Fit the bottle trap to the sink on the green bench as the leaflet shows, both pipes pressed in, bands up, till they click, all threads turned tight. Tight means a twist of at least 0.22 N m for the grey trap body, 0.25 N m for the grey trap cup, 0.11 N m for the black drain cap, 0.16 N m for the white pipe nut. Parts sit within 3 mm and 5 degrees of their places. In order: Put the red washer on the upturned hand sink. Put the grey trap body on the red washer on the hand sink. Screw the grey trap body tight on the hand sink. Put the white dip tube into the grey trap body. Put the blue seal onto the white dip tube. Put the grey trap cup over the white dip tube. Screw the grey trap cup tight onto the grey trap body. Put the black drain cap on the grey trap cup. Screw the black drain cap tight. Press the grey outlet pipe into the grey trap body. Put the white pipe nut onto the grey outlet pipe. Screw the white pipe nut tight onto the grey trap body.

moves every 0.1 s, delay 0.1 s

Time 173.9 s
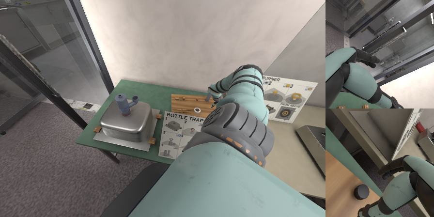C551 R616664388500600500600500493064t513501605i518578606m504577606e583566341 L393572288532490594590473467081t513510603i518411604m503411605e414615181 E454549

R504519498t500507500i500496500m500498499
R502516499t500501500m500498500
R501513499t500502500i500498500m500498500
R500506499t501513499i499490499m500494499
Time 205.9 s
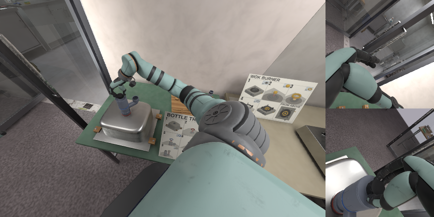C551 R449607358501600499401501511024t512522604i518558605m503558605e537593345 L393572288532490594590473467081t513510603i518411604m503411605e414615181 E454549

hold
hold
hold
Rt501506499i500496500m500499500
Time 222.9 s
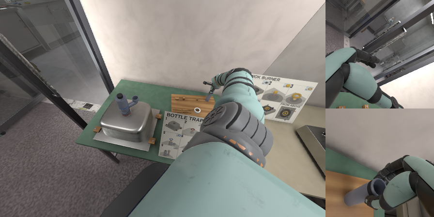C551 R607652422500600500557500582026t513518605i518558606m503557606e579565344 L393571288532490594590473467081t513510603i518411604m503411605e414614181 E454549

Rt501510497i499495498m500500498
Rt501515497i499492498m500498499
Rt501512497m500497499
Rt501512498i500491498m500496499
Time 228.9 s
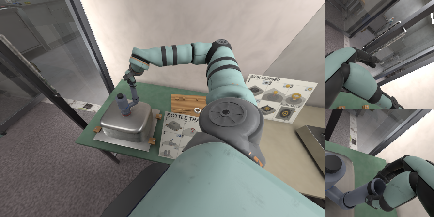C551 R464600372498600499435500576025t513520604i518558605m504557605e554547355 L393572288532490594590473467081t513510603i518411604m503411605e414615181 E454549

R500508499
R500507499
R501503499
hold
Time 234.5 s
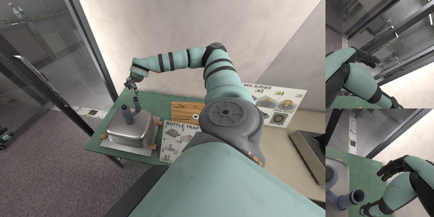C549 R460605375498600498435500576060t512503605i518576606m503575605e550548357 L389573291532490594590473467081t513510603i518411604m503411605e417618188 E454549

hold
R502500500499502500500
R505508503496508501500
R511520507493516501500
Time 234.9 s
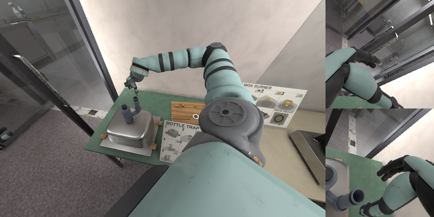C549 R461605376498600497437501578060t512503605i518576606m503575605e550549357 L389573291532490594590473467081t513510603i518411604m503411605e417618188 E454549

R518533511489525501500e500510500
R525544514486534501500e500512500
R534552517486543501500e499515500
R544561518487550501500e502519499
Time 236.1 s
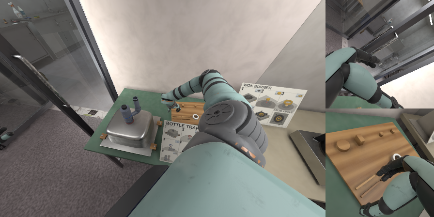C549 R534674391487597520599511509060t512503605i518576606m503575605e556575352 L389573291532490594590473467081t513510603i518411604m503411605e417618188 E454549

R570514490520535489500e505517493
R558508490518528490500e504513494
R543504491514520492500e502511495
R527500494509512494500
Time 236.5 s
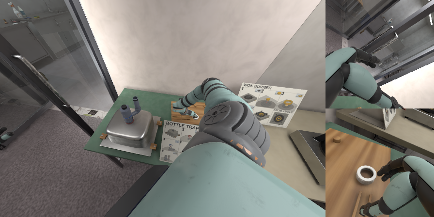C549 R563680388517588545593501462060t512503605i518576606m503575605e558581350 L389573291532490594590473467081t513510603i518411604m503411605e416618188 E454549

R513498496505505497500
hold
hold
hold
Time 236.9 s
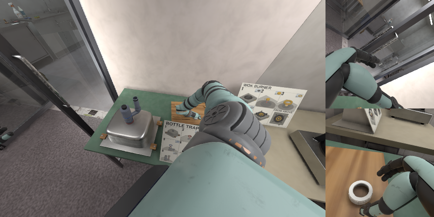C549 R569681388524584549590500456060t512503605i518576606m503575605e558582349 L389573291532490594590473467081t513510603i518411604m503411605e417618188 E454549

R507508504500501500500t500496500i500504500m500505500
R514517508
R513518508
R510515507
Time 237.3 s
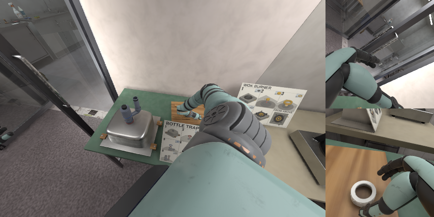C549 R573686390525584549589500455067t512500605i518579606m503579606e556589346 L389573291532490594590473467081t513510603i518411604m503411605e417618188 E454549

R506513507
R504511506
R502505503
hold
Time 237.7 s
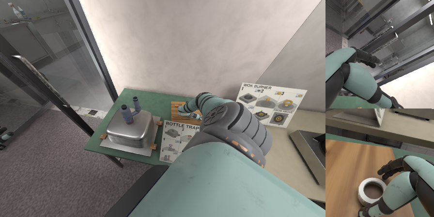C549 R575692393525584548589500455068t512499605i518580606m504580605e552596343 L389573291532490594590473467081t513510603i518411604m503411605e417618188 E454549

hold
R500500499500500500500
Rm499499500
hold
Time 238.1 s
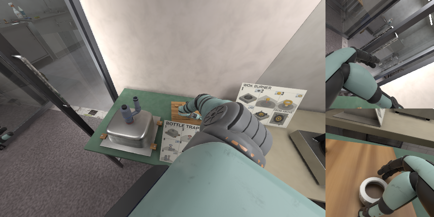C549 R575692394525584548589499455069t512499605i518580606m504580605e552596343 L389573291532490594590473467081t513510603i518411604m503411605e417618188 E454549

Rt501502500i500498500m499497500
Rt501508500i500493500m499492500
Rt500511500i500489500m499488500
Rt500511500i500490500m499488500
Rt500510500i500491500m499488500
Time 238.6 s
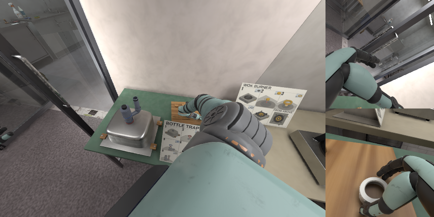C549 R575692394525584548589499455052t513507605i518571606m504573605e552597343 L389573291532490594590473467081t513510603i518411604m503411605e417618188 E454549

Rt500504500i500499500m499499500
Rt501510499i499495499m500499500
Rt501518497i499490498m500497499
Ri499489498
Rt501519496i500485498m499492499
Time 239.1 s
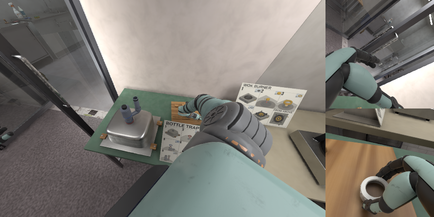C549 R575692394525584548589499455045t513512604i518569605m504570605e552597343 L389573291532490594590473467081t513510603i518411604m503411605e417618188 E454549

hold
hold
hold
R500492499
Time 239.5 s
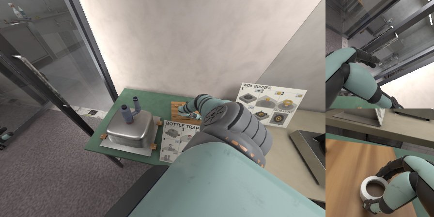C549 R575692394525584548589499455045t512512604i518569605m504569605e552597343 L389573291532490594590473467081t513510603i518411604m503411605e417618188 E454549

R500485499
R500481499
R500478499
R500477499
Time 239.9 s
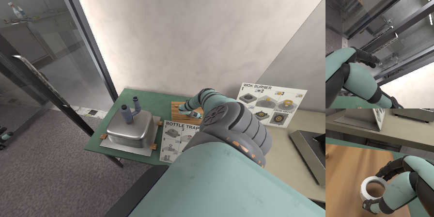C549 R575685393525584549589500455045t512511604i518568605m503569605e557588347 L389573291532490594590473467081t513510603i518411604m503411605e417618188 E454549

R500479500
R501487499
hold
hold
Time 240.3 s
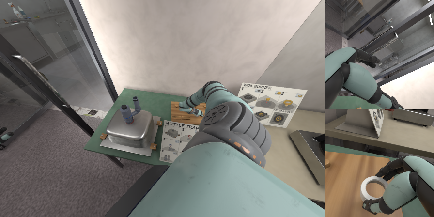C549 R575680393525584548589500455045t512511604i518568605m503569605e560582349 L389573291532490594590473467081t513510603i518411604m503411605e417618188 E454549

hold
B503502500
B513508500
R498497499 B526516500
B537523500
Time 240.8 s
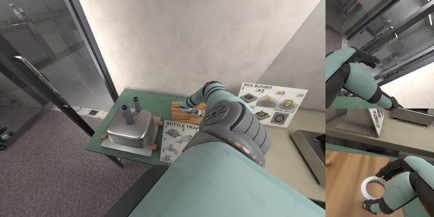C549 R573680394524584549589501455045t512511604i518568605m503569605e554582350 L388572291532490594591474467081t513510603i518411604m503411605e411618189 E454549

B544527500
B546528500
B542525500
B533520500
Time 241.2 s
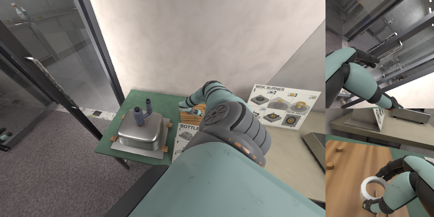C549 R576679393525584548589499455045t512511604i518568605m503569605e559582349 L389574291531490594590472467081t513510603i518411604m503411605e416618188 E454549

B521513500
hold
hold
hold
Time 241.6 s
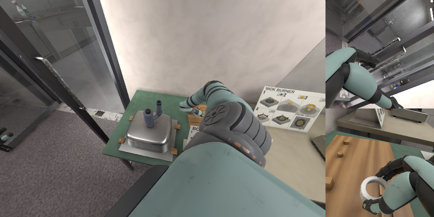C549 R577679393525584548589499455045t512511604i518568605m503569605e563582348 L391573290532490594590473467081t513510603i518411604m503411605e419618187 E454549

hold
hold
hold
hold
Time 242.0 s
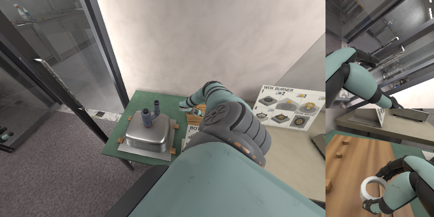C549 R575680393525584548589500455045t512511604i518568605m503569605e559582349 L389573291532490594590473467081t513510603i518411604m503411605e416618188 E454549

hold
hold
hold
R499485499500502500500
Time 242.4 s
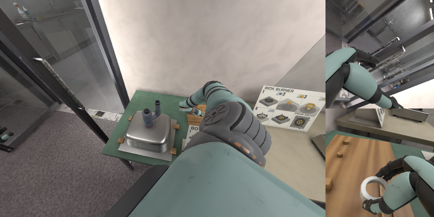C549 R575680393525584548589500455045t512511604i518568605m503569605e560582349 L389573291532490594590473467081t513510603i518411604m503411605e417618188 E454549

R496470500500504500500
R493459500500506500500
R491452500500508500500
R489449499500510500500
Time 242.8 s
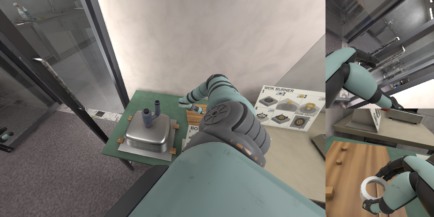C549 R573666393528584547586500449045t512511604i518568605m503569605e564569351 L389573291532490594590473467081t513510603i518411604m503411605e417618188 E454549

R487449500500511500500
R484450500499511500500
R481450500499512500500
R478451500500513499500
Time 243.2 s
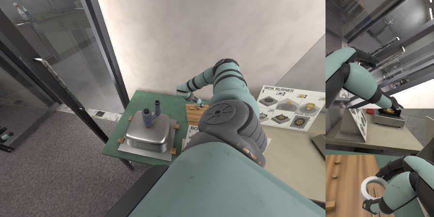C549 R567645394534584542577500436045t512511604i518568605m503569605e565555353 L389573291532490594590473467081t513510603i518411604m503411605e416618188 E454549

R476453499500514499500t501520497i499486498m501494499
R473454498499515500500
R470455497500517500500
R467458496500518500500
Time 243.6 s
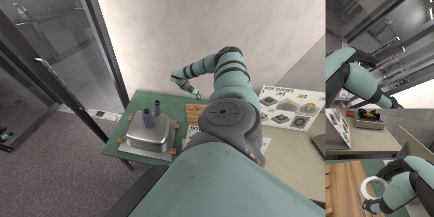C549 R556625393542584533562500421045t512511604i518568605m504569605e561547354 L389573291532490594590473467081t513510603i518411604m503411605e417618188 E454549

R465461495500519500500
R462464493499520499500
R459467492499521500500
R457470489500522500500
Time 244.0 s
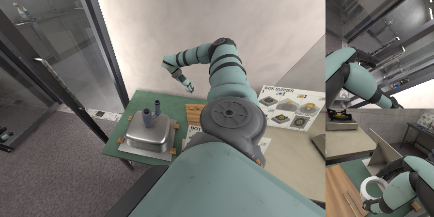C549 R541609391550584519537500407045t512511604i518568605m504569605e551542356 L389573291531490594590473467081t513510603i518411604m503411605e417618188 E454549

R456474486500524500500e468491504
R456480484500525500500e468492503
R455485481500526500500e473495501
R456491479500527500500e483502500
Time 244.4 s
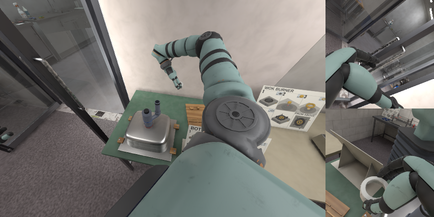C549 R522600385554584501501500400045t512511604i518568605m504569605e539539357 L389573291531490594590473467081t513510603i518411604m503411605e417618188 E454549

R459496477500528501500
R463503476500528501500
R467509477500527501500
R473518479500526501500
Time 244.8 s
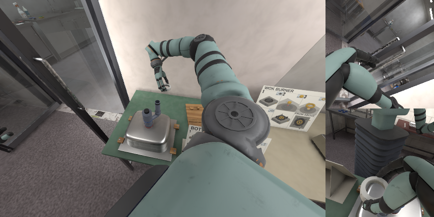C549 R504600374549585480461501408045t512511604i518568605m504569605e540545358 L389573291532490594590473467081t513510603i518411604m503411605e417618188 E454549

R479524482500525501500
R487525487500519501500
R494522493500512501500
R498513497t503520496i499487498
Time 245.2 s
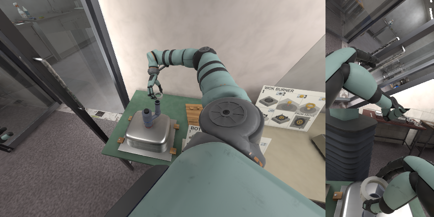C549 R495610368541585466435501424045t512511604i518568605m504569605e544554358 L389573291532490594590473467081t513510603i518411604m503411605e417618188 E454549

hold
R500499498
hold
R500499498
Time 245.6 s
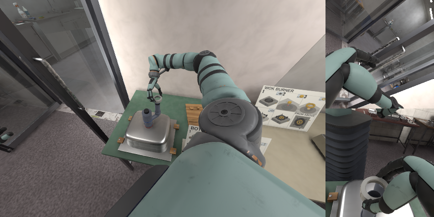C549 R495612368539585465433500426045t513511604i517568605m504569605e545555358 L389573291532490594590473467081t513510603i518411604m503411605e417618188 E454549

R500503498500500501500
R500507499501500502500
R500509499
R500509498501500501500
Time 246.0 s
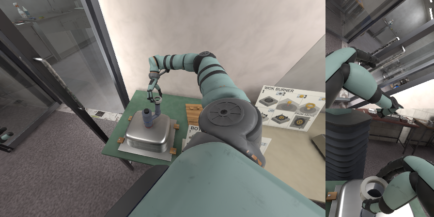C549 R495615368538586465433500426045t513511604i517568605m504569605e544557358 L389573291532490594590473467081t513510603i518411604m503411605e417618188 E454549

R500508498501500501500t500520496
R500507498
R500506499
R500505499
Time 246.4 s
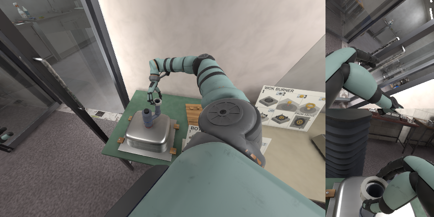C549 R495619367537586466433499426045t512511604i517568605m504569605e544559357 L389573291532490594590473467081t513510603i518411604m503411605e417618188 E454549

R500504499
R500504498
R500502498
hold
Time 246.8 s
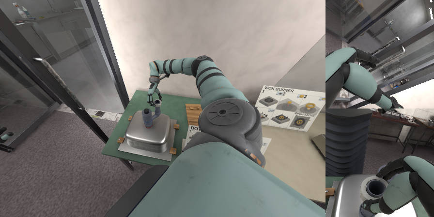C549 R495622367537586466433499426045t512511604i517568605m504569605e543560357 L389573291532490594590473467081t513510603i518411604m503411605e417618188 E454549

hold
R501509498
R501520498
R500524499
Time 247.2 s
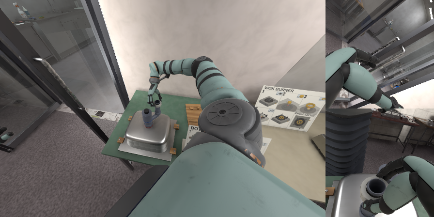C549 R495625368537586466433499426045t512511604i517568605m504569605e542563357 L389573291532490594590473467081t513510603i518411604m503411605e417618188 E454549

R500525499
R500522498
R500519498
R500514498
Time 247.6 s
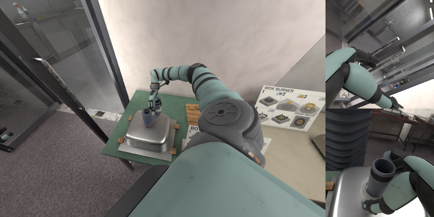C549 R495636367537586465433499426045t512511604i517568605m504569605e539569356 L389573291532490594590473467081t513510603i518411604m503411605e417618188 E454549

R500509498501500500500
R500506498
R500505498
R500503498
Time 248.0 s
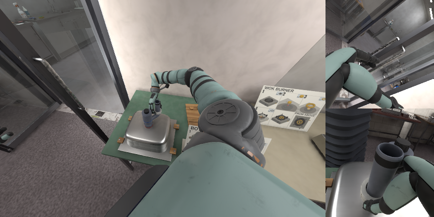C549 R495640368537586466433499426045t512511604i517568605m504568605e537571356 L389573291532490594590473467081t513510603i518411604m503411605e417618188 E454549

hold
hold
hold
R501502499500516500500
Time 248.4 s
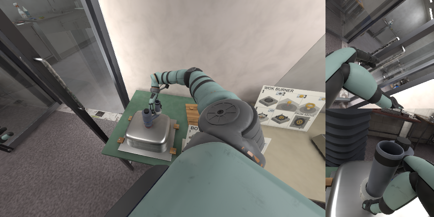C549 R494640368537586466433499426045t513511604i517568605m504568605e537571356 L389573291532490594590473467081t513510603i518411604m503411605e417618188 E454549

R502502499500533500500
R504501499500539500500
R504501499500539500500
R504502499500539500500
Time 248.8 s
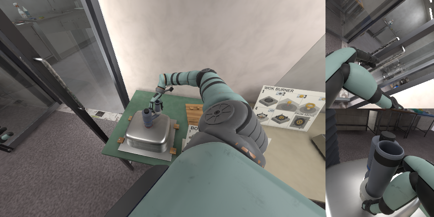C549 R494641368515586452405500470045t513510604i517567605m504568604e555571354 L389573291532490594590473467081t513510603i518411604m503411605e416618188 E454549

R504502498500540501500
R504501498500540501500
R504501497500540500500
R503502497500539500500
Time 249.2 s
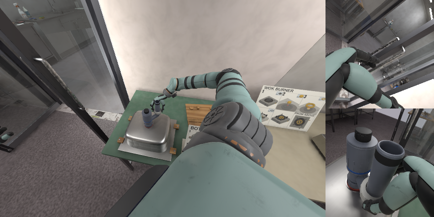C549 R495641368486587452404500529045t513511604i517568605m504568604e574566348 L389573291532490594590473467081t513510603i518411604m503411605e416618189 E454549

R503502496500539501500
R501501496500536501500
R500501495499534501500e491466508
R500500496499535501500e486473510
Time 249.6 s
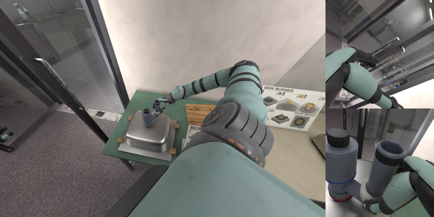C549 R494641368462586467433499574045t511511604i517568605m504569605e577554347 L389573291532490594590473467081t513510603i518411604m503411605e416618189 E454549

R501501497500538500500e492491505
R501501496500539499500e499511500
R501501495500539499500e499522500
R501502495500539499500e498532500
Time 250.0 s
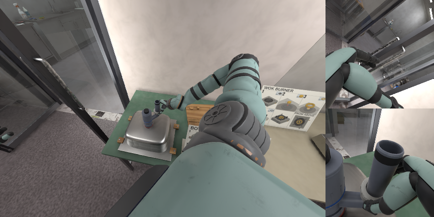C549 R495641368450586493485499599045t512511604i517568605m504569605e576555348 L389573291532490594590473467081t513510603i518411604m503411605e417618189 E454549

R499502495500539500500e497546497
R497502494500538500500e501573483
R496501495500537500500e500602461
R498501496500538500500e486618439
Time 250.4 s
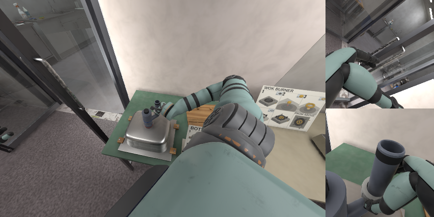C549 R494641367454586521540500592045t510513604i517570605m504571605e576585340 L389573291532490594590473467081t513510603i518411604m503411605e416618188 E454549

R499501497500540500500e460614423
R498501498501541500500e434594417
R498501498501541500500
R499501498500540500500
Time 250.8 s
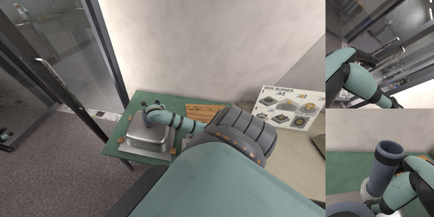C549 R494641368472586543585501553045t511512604i517569605m504569605e551624308 L389573291532490594590473467081t513510603i518411604m503411605e417618189 E454549

R499501498500540500500
R499502497500531499500
R500502497500515498500i500488499
hold
